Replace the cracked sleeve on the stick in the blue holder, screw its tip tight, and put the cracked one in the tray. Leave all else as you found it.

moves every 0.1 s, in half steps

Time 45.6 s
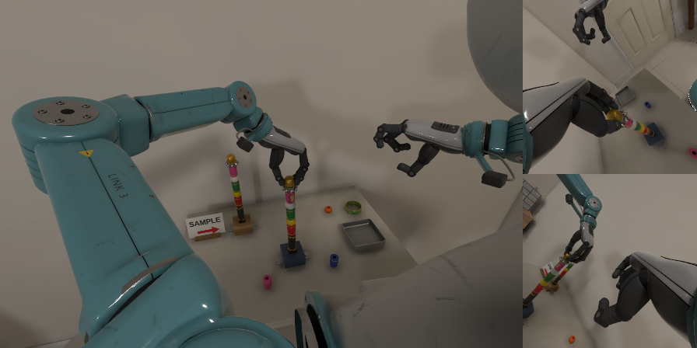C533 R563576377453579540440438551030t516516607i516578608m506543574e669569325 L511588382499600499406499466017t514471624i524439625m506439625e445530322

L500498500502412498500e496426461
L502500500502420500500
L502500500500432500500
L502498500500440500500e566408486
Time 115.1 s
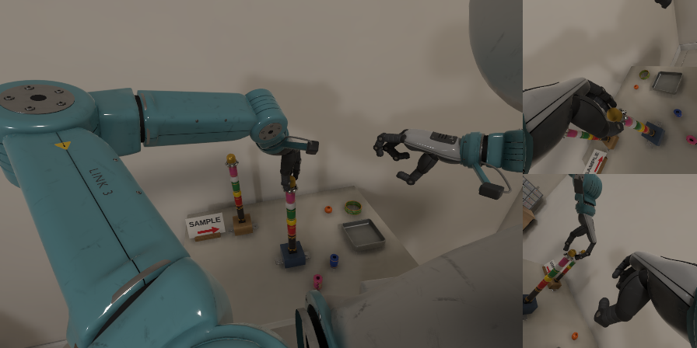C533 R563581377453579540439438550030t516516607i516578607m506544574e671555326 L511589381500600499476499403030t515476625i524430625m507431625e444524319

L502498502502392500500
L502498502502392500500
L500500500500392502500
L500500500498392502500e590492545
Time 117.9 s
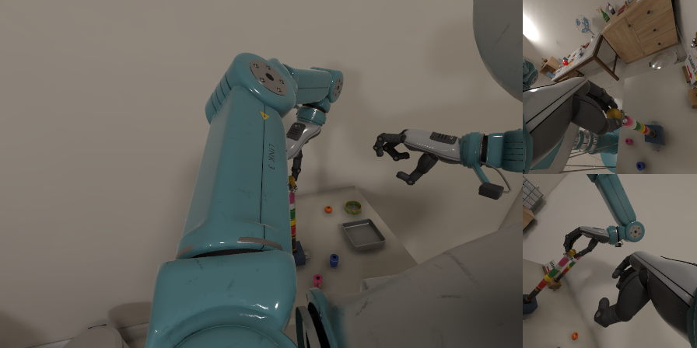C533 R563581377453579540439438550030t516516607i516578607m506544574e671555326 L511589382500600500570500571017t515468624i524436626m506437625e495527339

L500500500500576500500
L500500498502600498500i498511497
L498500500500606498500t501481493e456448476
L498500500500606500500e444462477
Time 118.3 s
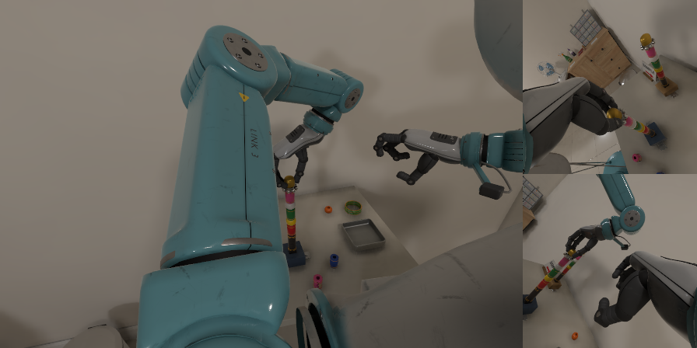C533 R563581377453579540439438550030t516516607i516578607m506544574e671555326 L511589382501600500599499514017t516468624i524436626m506437625e489518336

L500500500500606500500e425484481
L500500500500606498500e413498482
L498500500500604498500
L500500500500604498500
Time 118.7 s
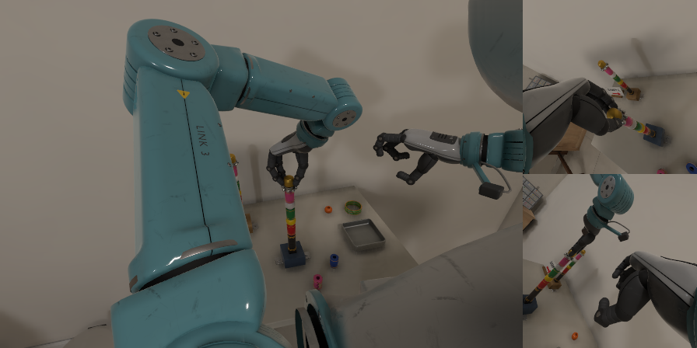C533 R563581377453579540439438550030t516516607i516578607m506544574e671555326 L511589382500600500580500440017t516468624i524436626m506437625e472516331

L500502500500606498500
L500502500500606500500t500481494e410510457
L498500500500604500500
L500502500498602498500
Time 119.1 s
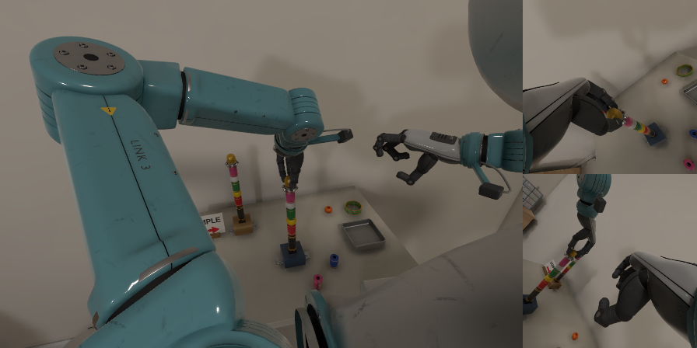C533 R563581377453579540439438550030t516516607i516578607m506544574e671555326 L511589382499600500515500401017t516469624i524436626m507437625e453518323

L500502500498600498500e433530462
L498502502500592498500
L498500502500584498500
L498500502498580498500
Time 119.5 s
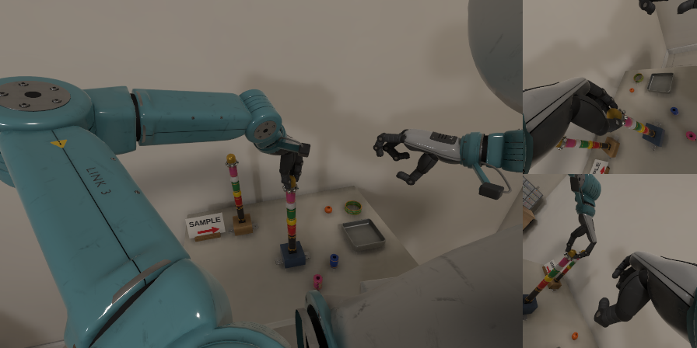C533 R563581377453579540439438550030t516516607i516578607m506544574e671555326 L511589382500600500449500414017t516469624i524436626m507438625e442525317

L498500502498578500500
L500500502500578500500
L500500500500582500500
L500500500500594500500t499480494m499508497
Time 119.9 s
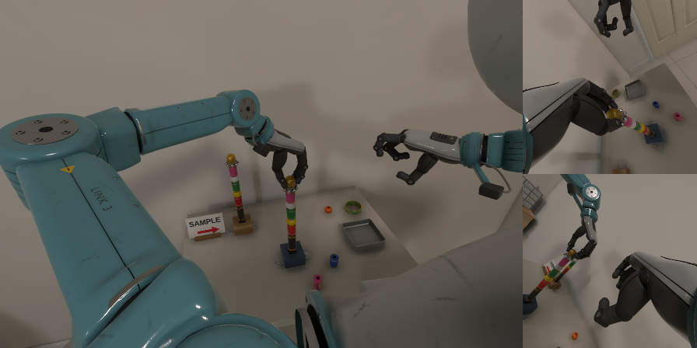C533 R563581377453579540439438550030t516516607i516578607m506544574e671555326 L511589382499600499411499455017t516469624i524436626m507438625e441535320

L500500500500604500500
L502500500500608498500e567526556
L502500500500608500500
L502500500502608500500
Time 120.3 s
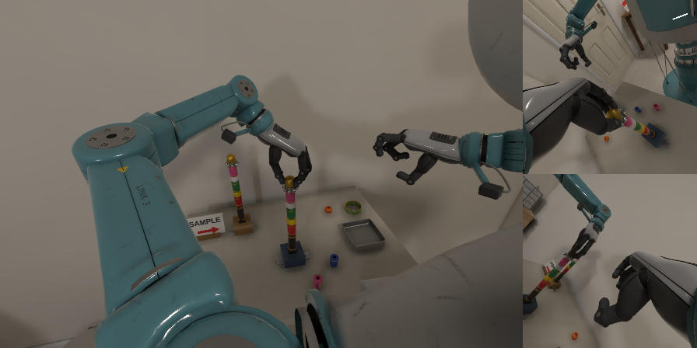C533 R563581377453579540439438550030t516516607i516578607m506544574e671555326 L511589382500600500404500530017t514468625i524436626m506437625e454542331

L500502500500608502500
L500502500500608502500e620498545
L502500498500594502500
L500500500502554504500
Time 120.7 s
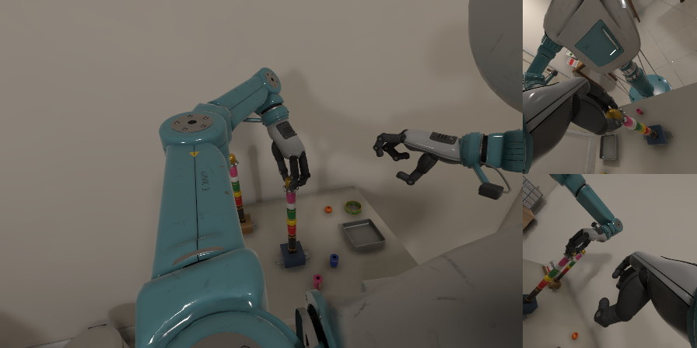C533 R564581377453579540439438550030t516516607i516578607m506544574e671555326 L511589382502600500450501587017t514468625i524436626m506437625e476543341

L498500500502520504500
hold
hold
Lt501486496i499508498m500507498
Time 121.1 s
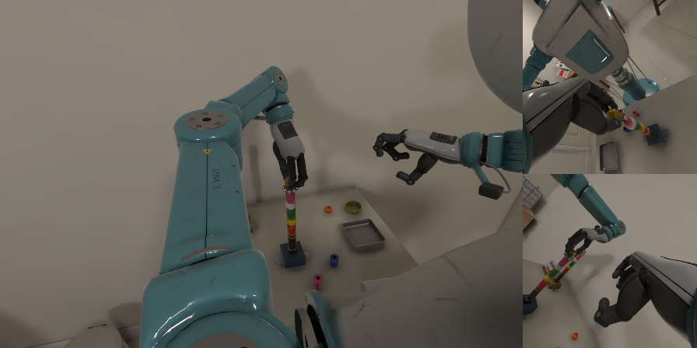C533 R563581377453579540439438550030t516516607i516578607m506544574e671555326 L511589382500600500458500591017t514468625i524436626m506437625e479543341

L500500500500492502500t500496499i500502499m500502499
L500500500500456502500t500501500i500499500m500499500
L500500502500416502500t500501500i500498500m500499500e410500474
L498500500500396500500t500501500i500498500m500498500
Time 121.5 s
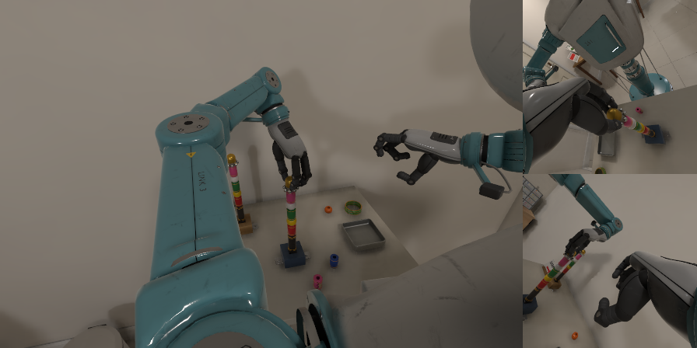C533 R564581377453579540439438550030t516516607i516578607m506544574e671555326 L511589382499600500440499580020t513470625i524435626m506436626e470543339

L498500500500392500500t501502500i500498500m500497500e386492447
L500498500500392500500t501507500i499495500m500494500
L500498500500392498500t501506500
L498500500500392498500t501503500i500498500m501498500e423474439
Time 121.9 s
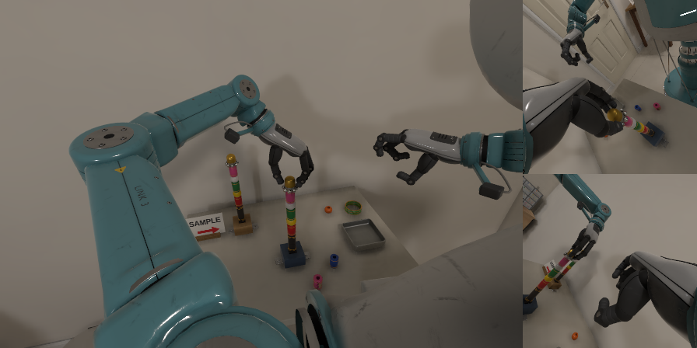C533 R563581377453579540439438550030t516516607i516578607m506544574e671555326 L511589382498600500400498505031t514476625i524430626m506430626e449541328

L498500498500394498500
Re500500500 L502500498502402498500e466442455
L502498500502414498500i500501500
L500498500500420498500e502434476
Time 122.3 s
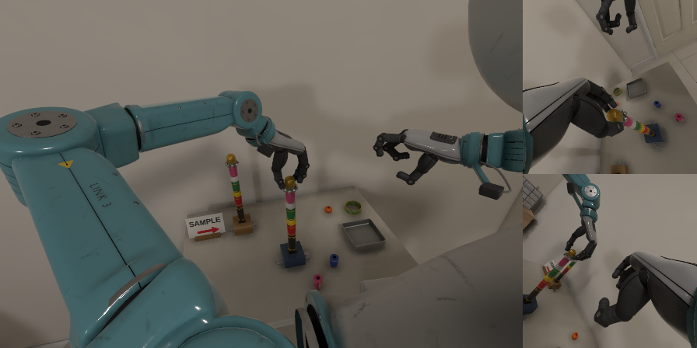C533 R563581377453579540439438550030t516516607i516578607m506544574e671555326 L511589382499600500421499438031t515476625i524430626m507430626e441530318

L500502500500422498500e511450489
L500500500500424500500e512482503
L500500500500416500500e516504518
L500500500500404500500
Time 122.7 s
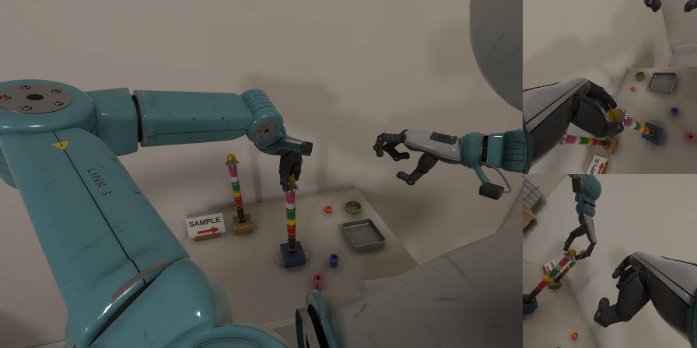C533 R563581377453579540439438550030t516516607i516578607m506544574e671555326 L511589382500600499468499405030t515476625i524431626m507430626e443525318

L500500500500394500500
L500498502500392502500
L500498502500392502500
L500500500500392502500e592486547
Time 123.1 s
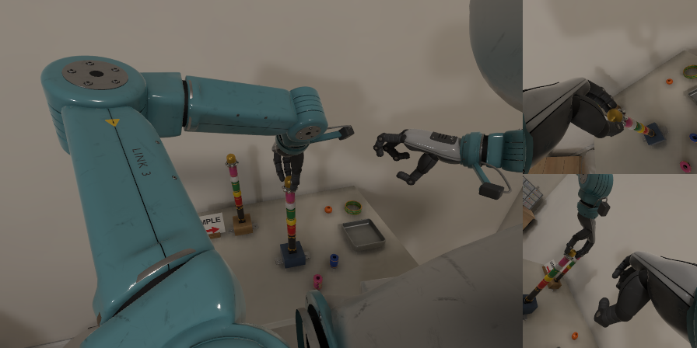C533 R563581377453579540439438550030t516516607i516578607m506544574e671555326 L511589382501600499543499410030t515476625i524431626m507430626e457521327

L502500498500392502500e599486541
L502500498500392502500
L502500498500392502500e585510532
L500502498498392502500
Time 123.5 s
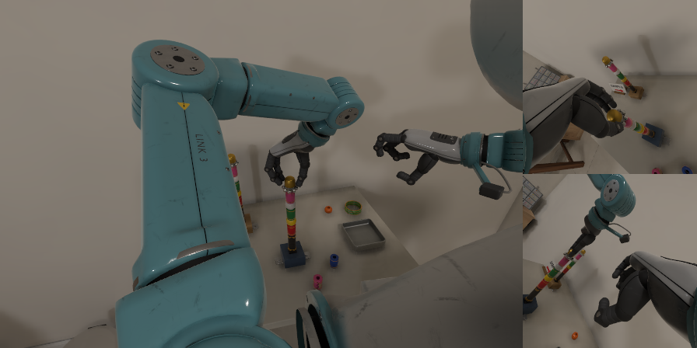C533 R563581377453579540439438550030t516516607i516578607m506544574e671555326 L511589382501600501594499467030t515476625i524431626m507430626e475521335

L500500500498394502500
L500502498498394500500e564526520
L502500500500406500500
L502498500502428502500e535516509
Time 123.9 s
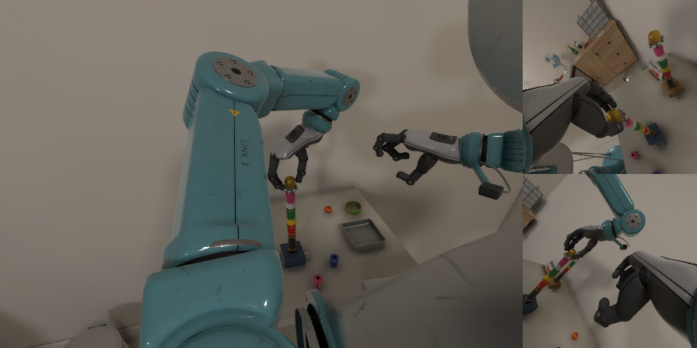C533 R563581377453579540439438550030t516516607i516578607m506544574e671555326 L511589382501600500594499534030t515476625i524431626m507430626e488527339

L500500500500444502500
L500500500498450500500e528506503
Re500502500 L500502500500460500500e532490497
L500498502502478500500
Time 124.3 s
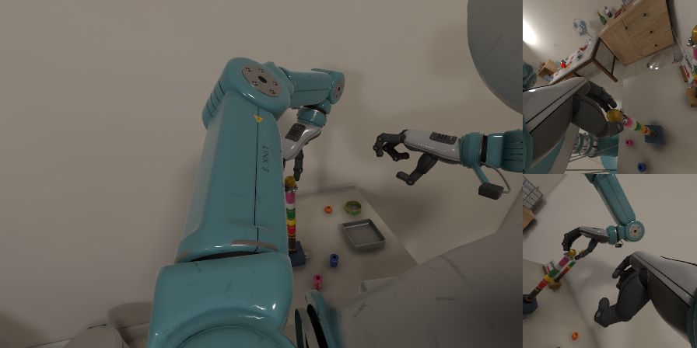C533 R563581377453579540439438550030t516516607i516578607m506544574e671555326 L511589382500600500570500571030t515476625i524431626m507430626e495528340

hold
hold
hold
Lt500493500i500506500m500506500
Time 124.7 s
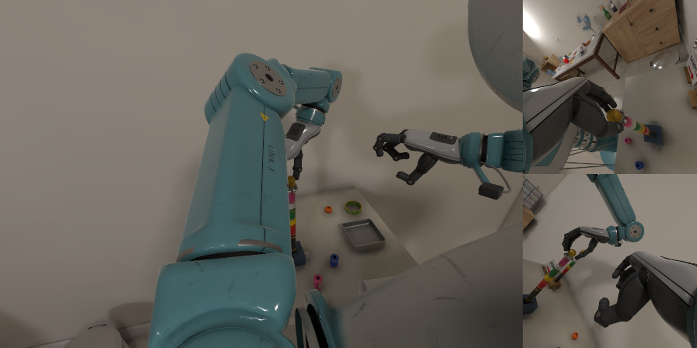C533 R563581377453579540439438550030t516516607i516578607m506544574e671555326 L511589382500600501568499573030t515476625i524431626m507430626e495527339

L500500500500502500500
Lt500493500i500507500m500506500
L500500500500502500500t500499499i500507499
Lt500495499i500503499m500503499
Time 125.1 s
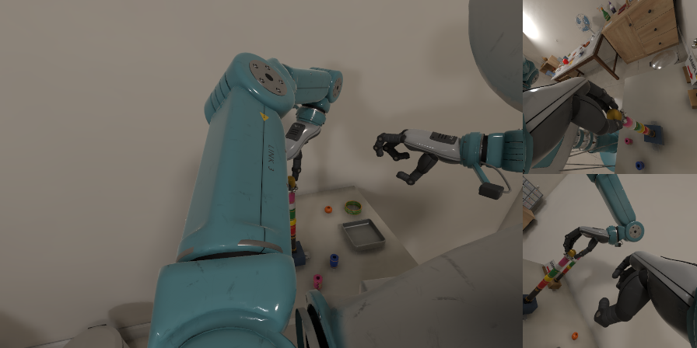C533 R563581377453579540439438550030t516516607i516578607m506544574e671555326 L511589382500600501569499573020t515472625i524438626m507436626e495527339

Lt501487496i499505498m500506497
L500502500500502500500t502479493i498507497m499508496
L500500500500510500500t502484495i499506498m499506497
L500500500500544500500i499506498m499507497
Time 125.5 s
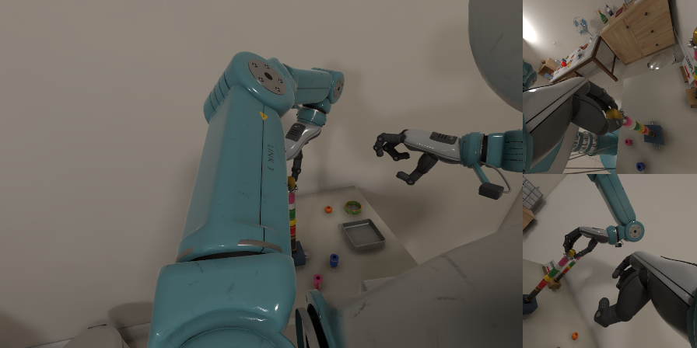C533 R563581377453579540439438550030t516516607i516578607m506544574e671555326 L511589382500600501571500570017t515469624i524437625m506436625e495527339

L500500500500582500500t501486496e469470489
L500500500500602500500
L500500500500606500500t500484495i499508498m500508497e454454478
L500500500500606500500t500482495
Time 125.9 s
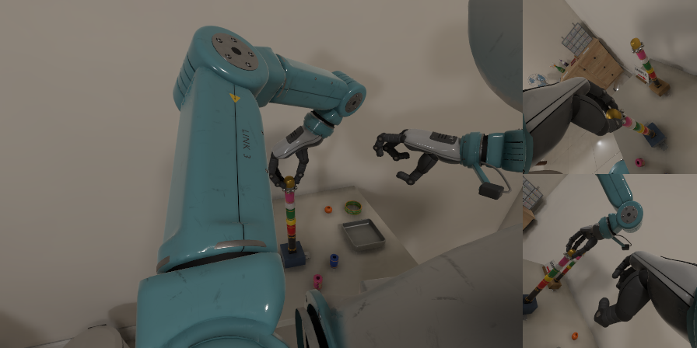C533 R563581377453579540439438550030t516516607i516578607m506544574e671555326 L511589382500600500599500510017t516469624i524437625m506437625e487519336

L500500498500606500500t501480493i498510497m500509496e428480479
L498500500500604498500
L498502500500604498500m500510496
L500502500500606500500e417490464
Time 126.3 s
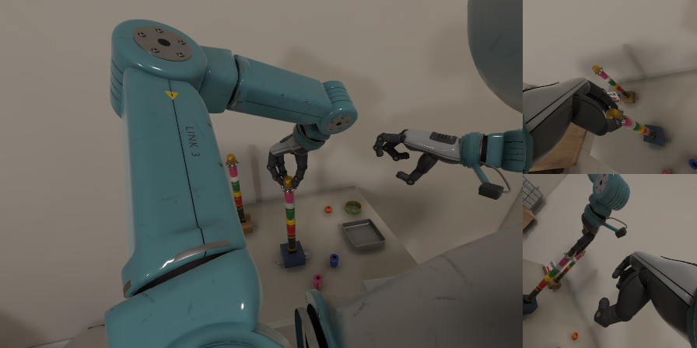C533 R563581377453579540439438550030t516516607i516578607m506544574e671555326 L511589382500600500571500430017t516469624i524438625m506436625e471516331

L500500498498606500500
L498502500498606500500e410512457
L498502502500604498500
L498502500500602498500e424528459
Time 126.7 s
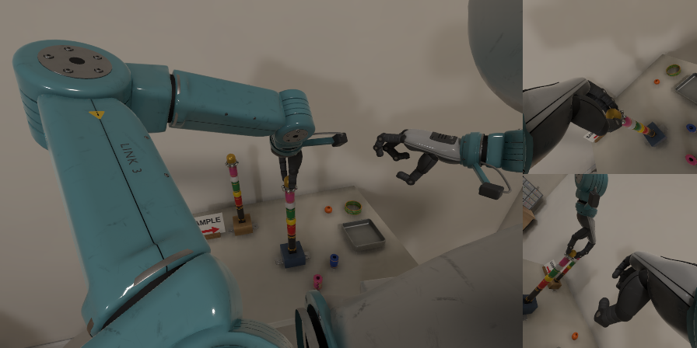C533 R563581377453579540439438550030t516516607i516578607m506544574e671555326 L511589382500600500511500401017t516469624i524438625m506436625e453518322

L498502500498598498500
L498502502498588498500
L498502504500580498500
L498500502500576498500t500481494
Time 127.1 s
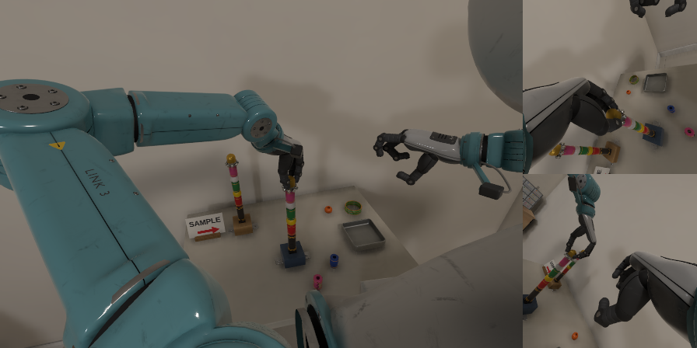C533 R563581377453579540439438550030t516516607i516578607m506544574e671555326 L511589382500600500442500419017t516469624i524438625m506436625e442524317

L500500502498578500500
L500500502498578500500
L500502500500584500500
L500502500500594500500
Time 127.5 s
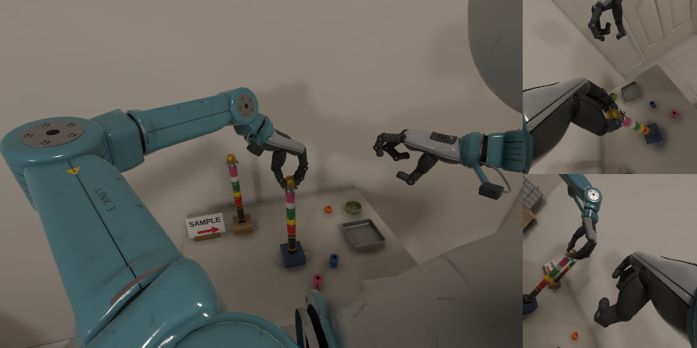C533 R563581377453579540439438550030t516516607i516578607m506544574e671555326 L511589382499600500406499465017t515469624i524438625m506437625e441535320

L500500500500604498500e549542553
L500500500500608498500
L502500500502608500500
L502500500502608500500e601508560
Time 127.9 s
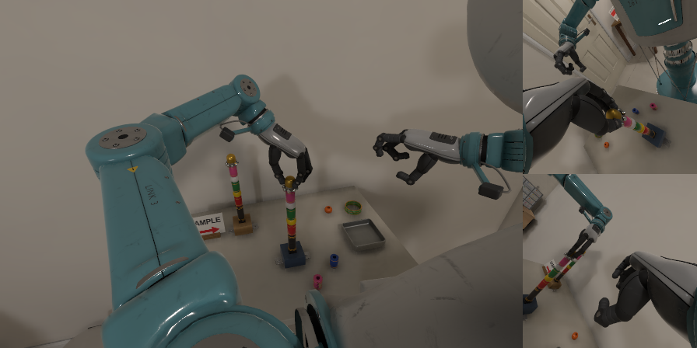C533 R563581377453579540439438550030t516516607i516578607m506544574e671555326 L511589382501600500409500541017t515469624i524438625m507436625e454543332

L502500500500608502500
L500500500500608504500
L502500500500590502500
L502500500500550502500
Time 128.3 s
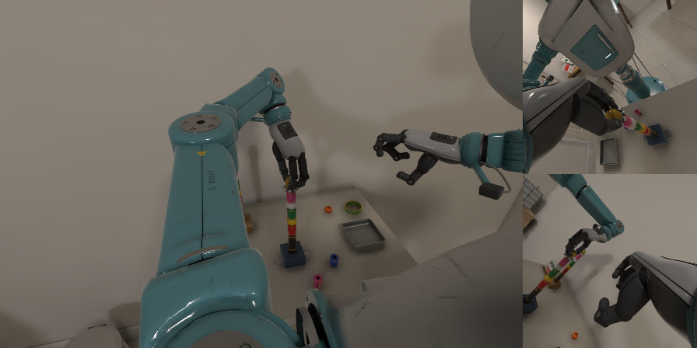C533 R564581377453579540439438550030t516516607i516578607m506544574e671555326 L511589382502600500451501587017t515469624i524438625m507436625e477544341

hold
L496500500502504504500
hold
hold
